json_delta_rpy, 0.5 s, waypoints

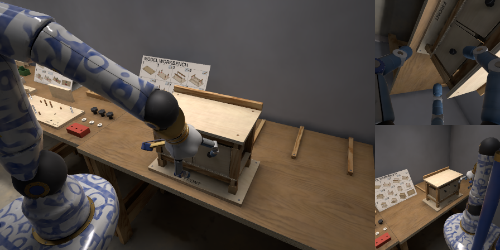R 322 -269 248, 50 0 -87, 87 0 50, 88, tips 0 -52 147, 45 26 147, -45 26 147. Base. Camera -115 -515 697, 71 42 -56, 49 -87 -5

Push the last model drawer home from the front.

{"done": true}
